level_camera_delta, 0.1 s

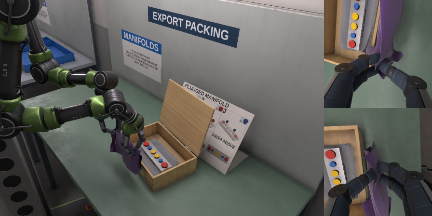R -110 685 760, -4 99 -12, -82 -10 -57, 0, tips 0 -9 145, 12 6 146, -12 6 146. L -199 686 886, 34 94 4, -75 29 -59, 0, tips 0 8 145, 12 -5 147, -12 -6 146. Base. Camera 871, 0 54 84, 100 -1 0

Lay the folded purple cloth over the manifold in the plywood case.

R520518511503505502500t500522489i500483492m500482491 L524519515504505502500t500478487i500519489m500517491 B500500500
